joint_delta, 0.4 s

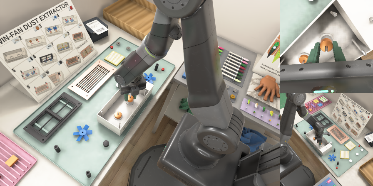R joints 0 42 113 0 26 38, 417 -62 53, -1 0 -100, -61 -79 0, 30. Torso joints 470. Base. Camera 205 380 790, 21 -54 -82, -85 -51 12

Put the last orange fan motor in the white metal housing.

R500534500500464499486 B500500500
